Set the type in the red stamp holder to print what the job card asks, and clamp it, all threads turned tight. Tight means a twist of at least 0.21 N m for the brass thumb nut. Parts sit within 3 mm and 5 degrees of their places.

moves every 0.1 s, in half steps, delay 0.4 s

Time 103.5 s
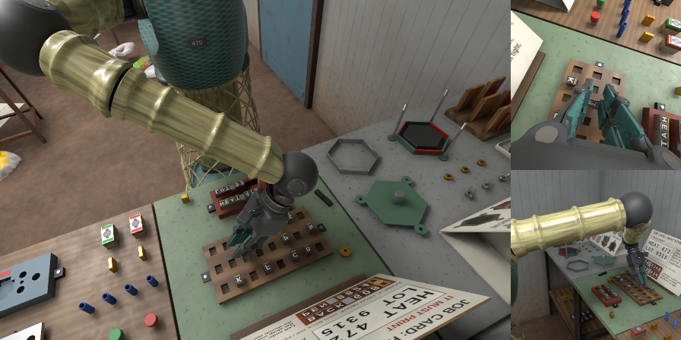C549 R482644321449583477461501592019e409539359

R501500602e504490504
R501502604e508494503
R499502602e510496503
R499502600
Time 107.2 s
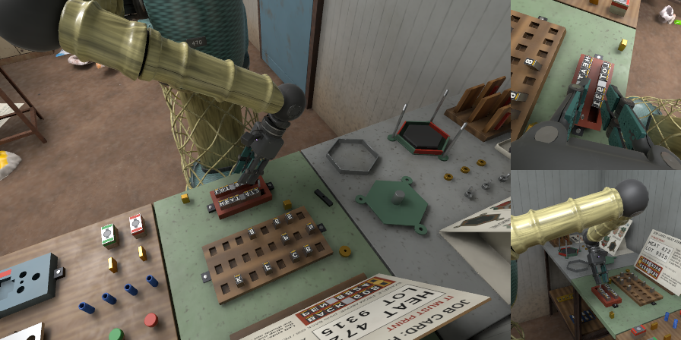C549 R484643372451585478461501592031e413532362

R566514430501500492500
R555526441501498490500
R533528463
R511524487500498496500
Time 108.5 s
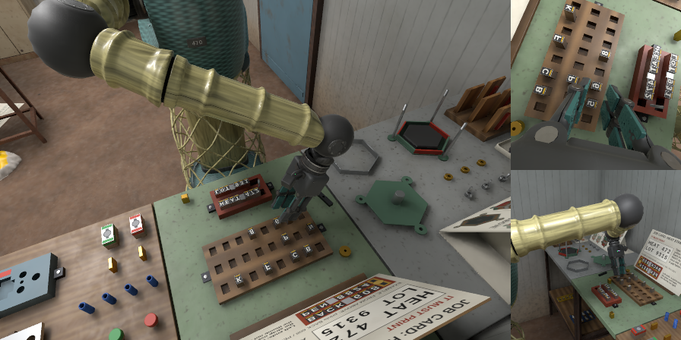C549 R509646344461591483461500592031e423544362

hold
hold
R500500500500500500478
hold
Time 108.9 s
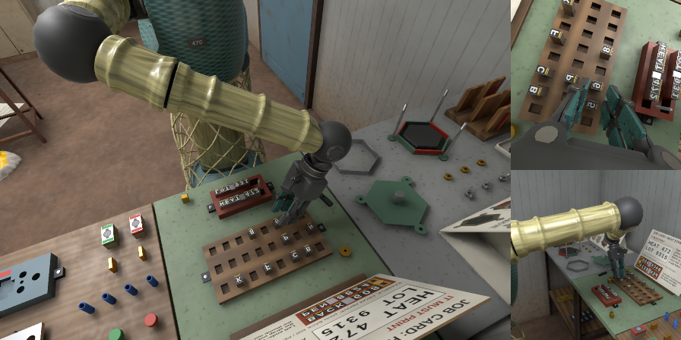C549 R509651344461591483461500592031e423546361

hold
hold
R500496500
R500478500
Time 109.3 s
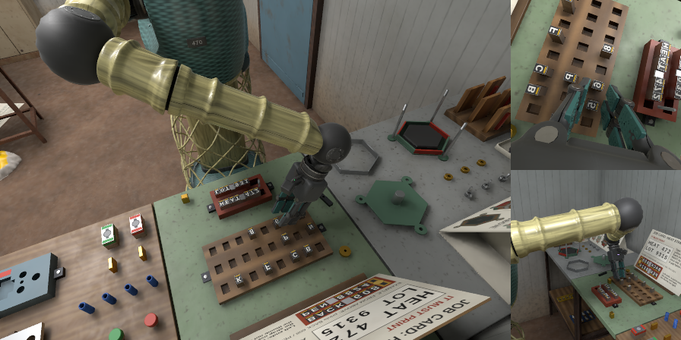C549 R509652344461591483461501592027e424547361

R500456502
R495430507
R487416515500502500500
R473424537
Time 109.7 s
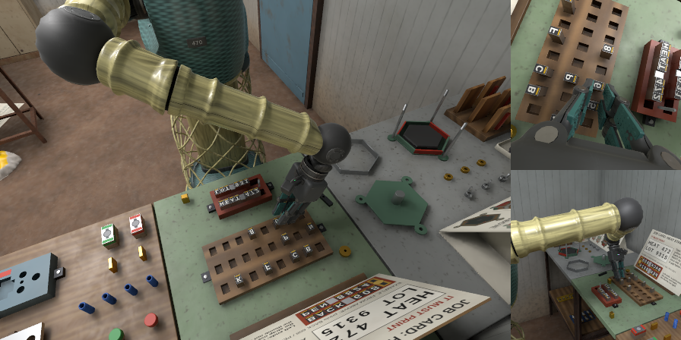C549 R509651344461591483461500592019e424547362

R455448558
R442476573
R437492580
R437502582e455484496
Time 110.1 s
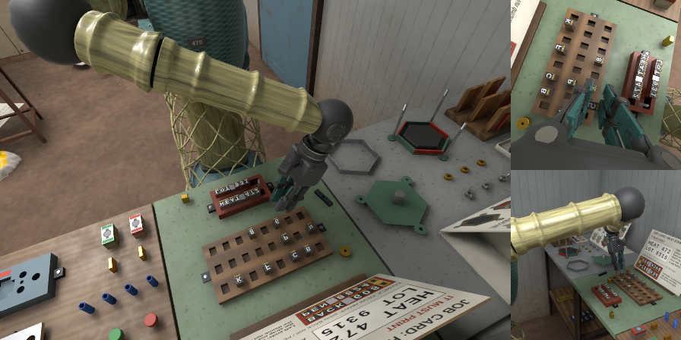C549 R507636347462591483461501592019e420538362

R439508580e457496494
R448526569e469506493
R460544552e487516493
R479554530
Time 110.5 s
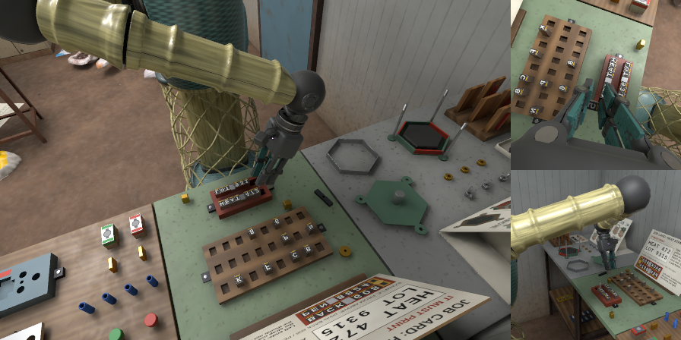C549 R494631363462591482461502592019e409528362

R493552511
R500540502
R500526500
hold
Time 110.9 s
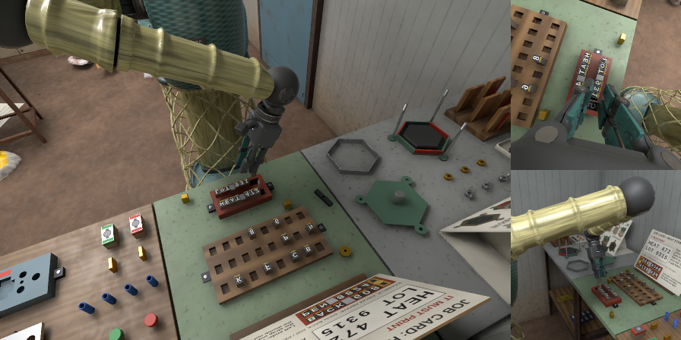C549 R484638376461591483461501592019e403529361

hold
hold
hold
hold
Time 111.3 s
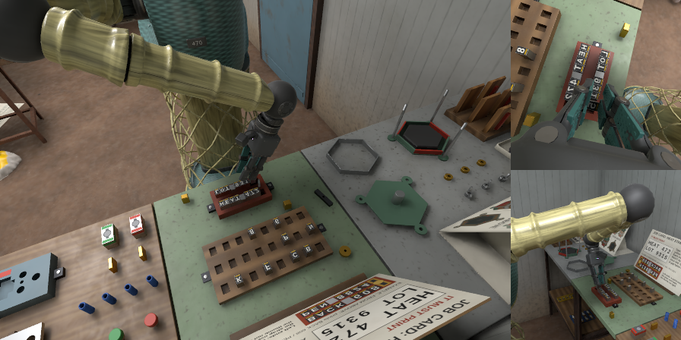C549 R484646376461591483461501592019e405534360

R500510502
R500518502
R500520500
R498518500
R496514500
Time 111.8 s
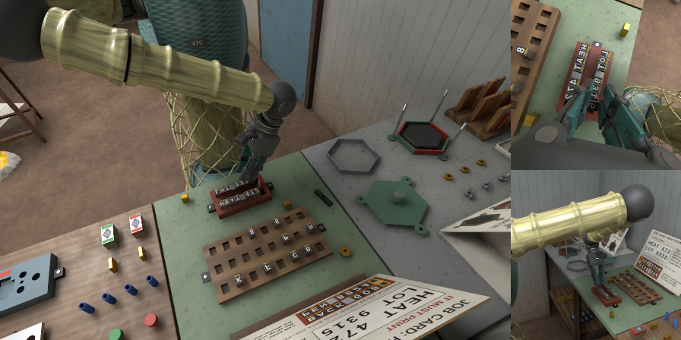C549 R484646376461591483461501592019e405534360

R498508500
R498504500
hold
R500500500
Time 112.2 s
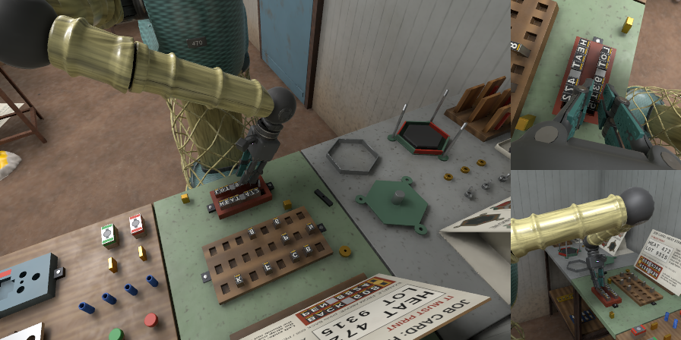C549 R483650376461591483461501592019e406537359

hold
R500500500500500500511
hold
hold
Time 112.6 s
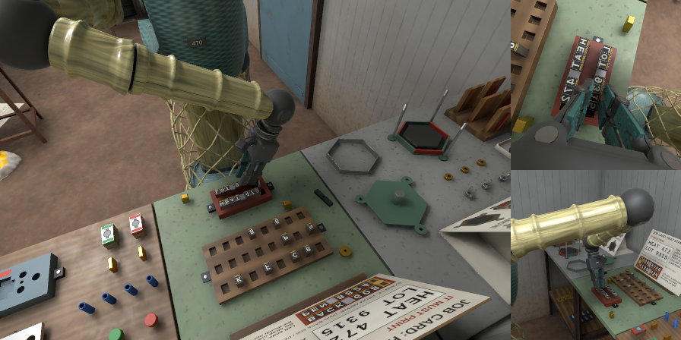C549 R483651376461591483461501592019e406537359

hold
R500496502
R500480502
R502460498502496500500
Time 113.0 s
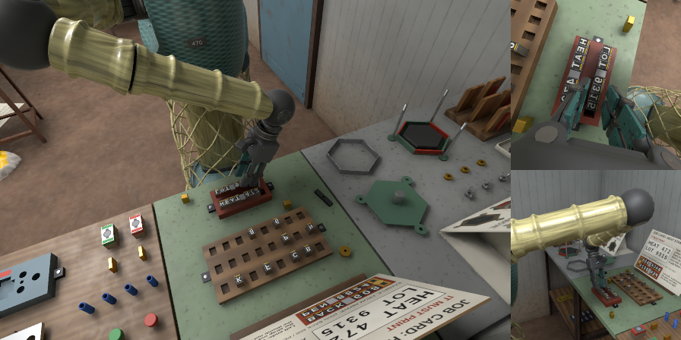C549 R483651376461591483461501592031e406538359

R511444487512478497500
R522440474522458494508
R540460456527442492500e465508493
R561480442531430489500e481532490
R574498435529428489500e497542490
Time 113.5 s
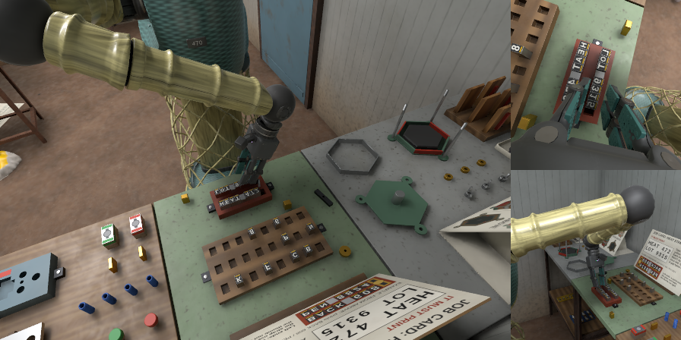C549 R483647376462591483460500592031e405535359

R578506433525428488500e509548491
R573522441523424486500
R568536450520420482500
R553552465516422480500
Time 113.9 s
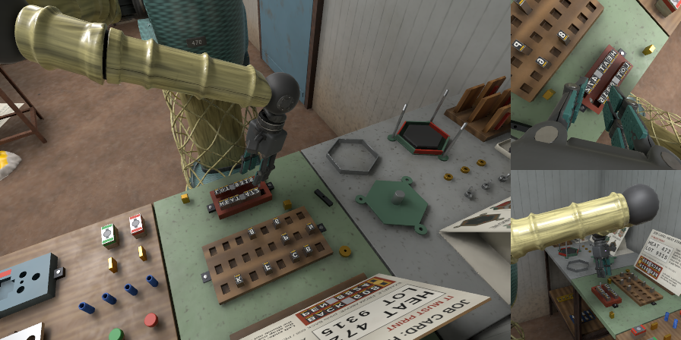C549 R492637367473596488426488566039e398535358

R536562481512428481500
R519554492507448485500
R508534497503472490500
R502516502499488494500
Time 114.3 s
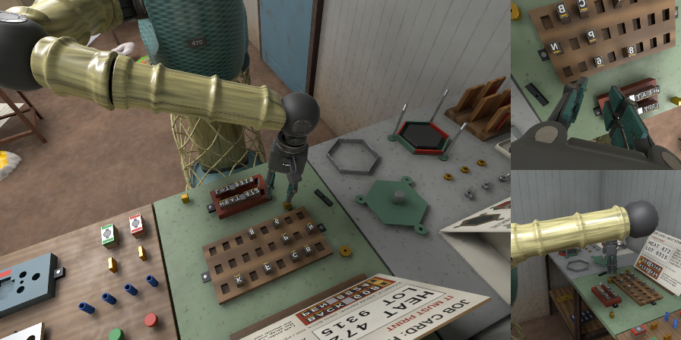C549 R508641354488599495401489512039e400547356

hold
R500500502500500500500
hold
hold
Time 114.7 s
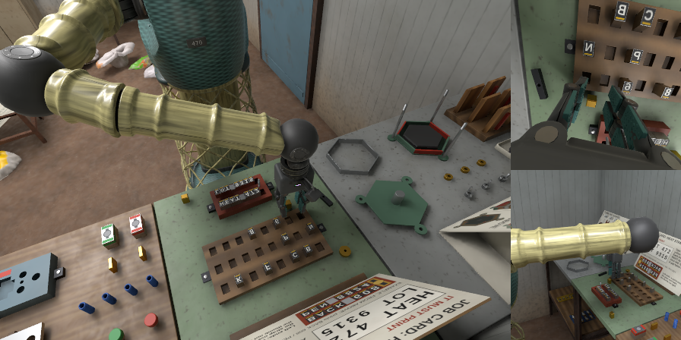C549 R513652351500600500404500473039e399558355

R504504500500496500500
R506508499500492500500
R504516500
R502520500
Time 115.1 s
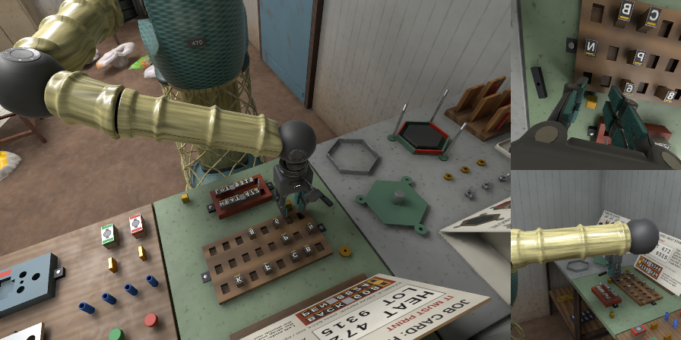C549 R513652351501600499404500471039e398558355

R500520500
R500516500500500500470
hold
R500502500
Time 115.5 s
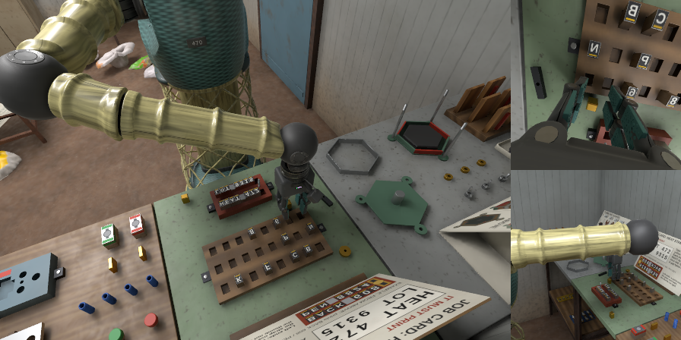C549 R514654351500600500405500468039e399560355

hold
R498498500
R498478500
R498454498498506500500
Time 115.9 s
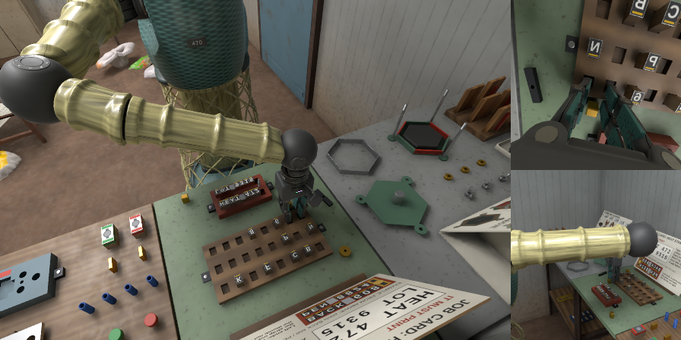C549 R514658351501600500405500468020e400561355

R492442499500540500500e482472500
R482442500500576500500
R478442500500594500500
R476444504502598500500
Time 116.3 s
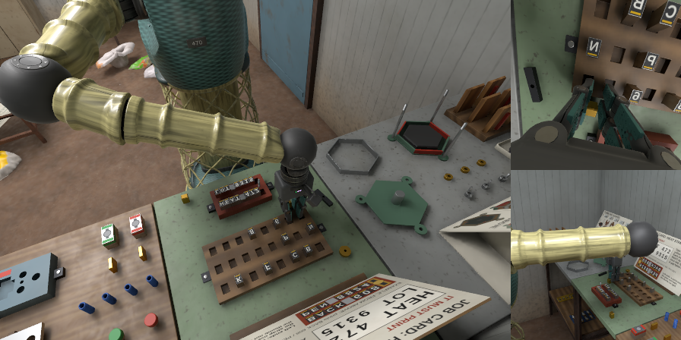C549 R514656351501600500405500468019e399560355

R479444510502598500500
R479444514500598500500
R480448518500596500500
R482452522500596500500
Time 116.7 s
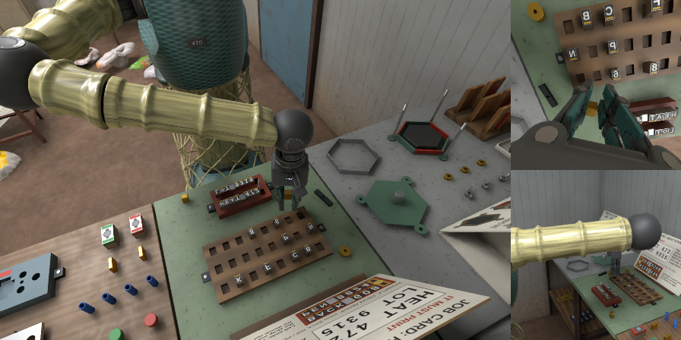C549 R510643351501600499401501516019e395552355

R480458528502596500500
R479464532502596500500e479464508
R477470534500594500500e479466508
R477478538500592500500
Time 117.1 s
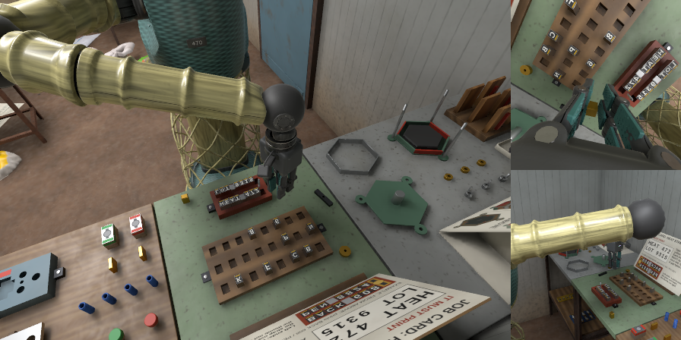C549 R506631354501600499438501579019e389542357

R478484542500592498500
R474494543502592500500
R476500540502592500500
R481508536500592500500
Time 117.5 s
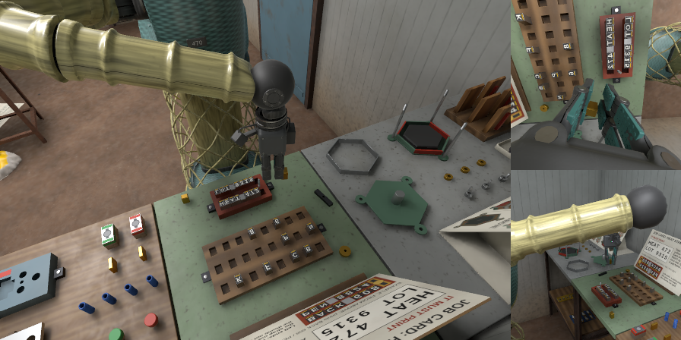C549 R501624361500600499506501600019e385533358

R489516531500592500500
R498522524500592500500
R506530518502596500500e522494502
R513540509500598498500e528502499
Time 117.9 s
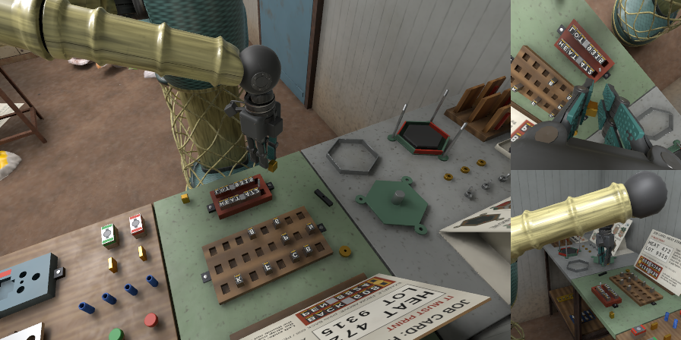C549 R495622370501600499570500572019e382524361

R516546501500598498500e536502501
R520550494500602500500
R521552490500600500500
R519552486498594500500
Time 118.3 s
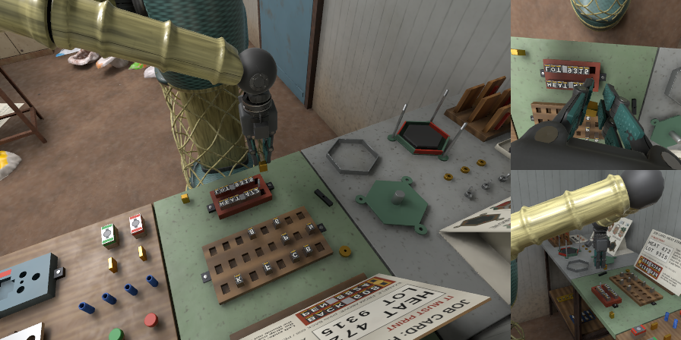C549 R495627375500600500600500508019e386520362

R513546485498584500500
R507530489500560498500
R503516494500534498500
R500506498500514500500
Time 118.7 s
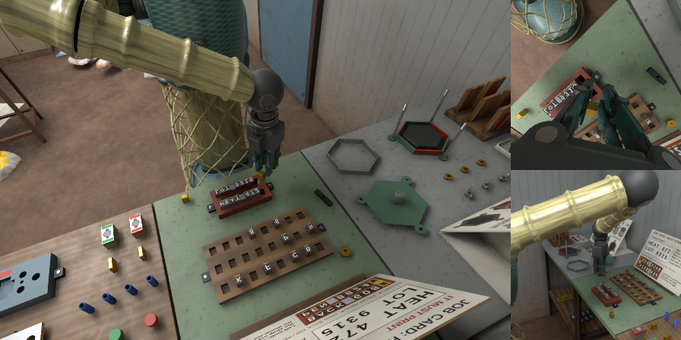C549 R499638374500600500578500437019e395521362

hold
hold
hold
hold
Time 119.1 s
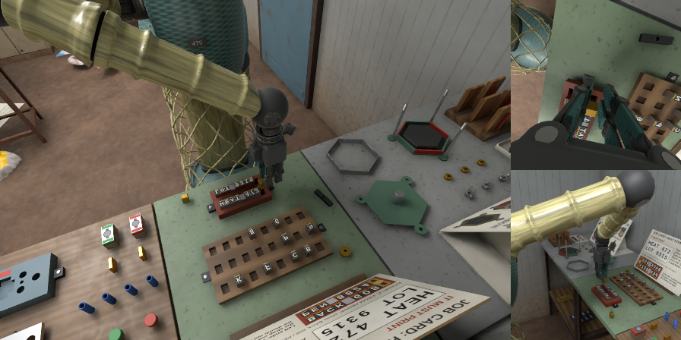C549 R501646372501600500541499409019e400522363

R504502500
R506506499
R504514500
R500520500
R498520500
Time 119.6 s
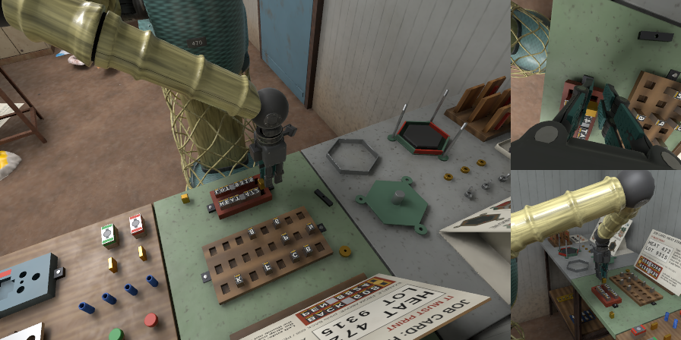C549 R501646372501600500539500408019e401522363

R496520498498500500500
R498520498
R498522500
R500520500
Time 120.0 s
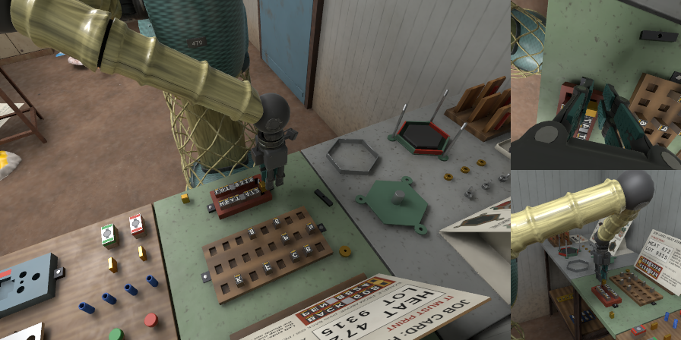C549 R501650371501600500539500408019e402524362

R502516500
R502506500
hold
hold
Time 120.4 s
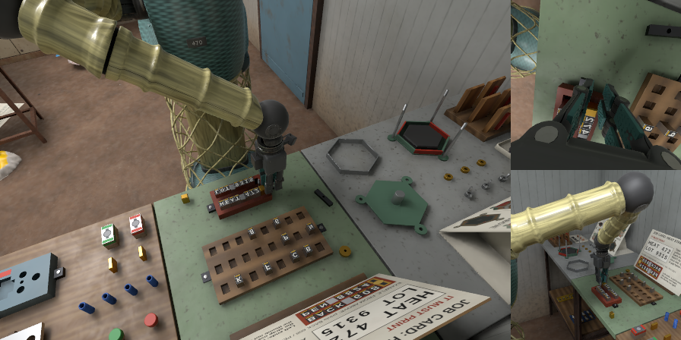C549 R501654371500600499539499408019e404526362

R500500500500500500510
R500500500500500500508
hold
hold
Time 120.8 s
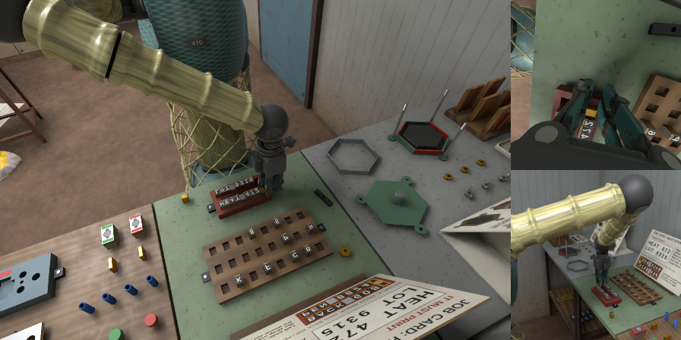C549 R501656371500600499539499408019e404528361

R500488502
R500464502e484486501
R500448500e478476504
R498446500
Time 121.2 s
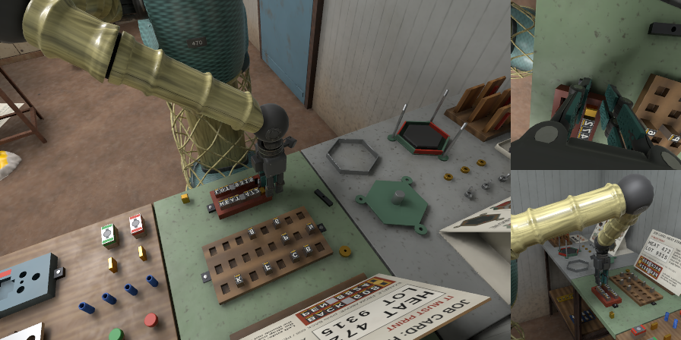C549 R501656371500600499539499408027e404528361

R480458502500488500500
R452480504500468500500
R422500507502452500511
R400504507502440500500
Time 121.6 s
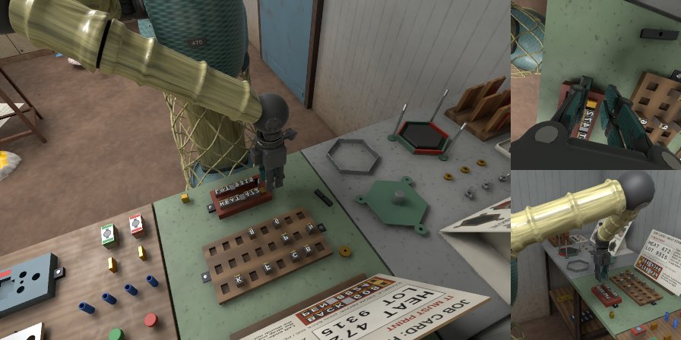C549 R501648371500600499539499408027e402524362

R392504508500436500500
R390504510500434502500
R390504508500434502500
R390506504500434502500e389508514
